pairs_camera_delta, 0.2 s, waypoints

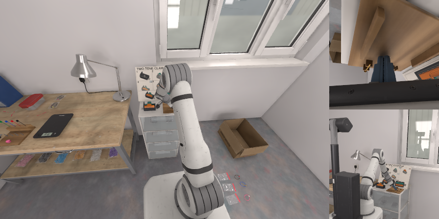R 80 -30 949, 49 36 79, -54 -59 60, 0. Camera 1551, 0 -71 -70

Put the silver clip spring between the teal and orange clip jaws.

position x=-7 y=-11 z=-12 rotation rx=-0.4 ry=+0.3 rz=+0.3 grip=+2
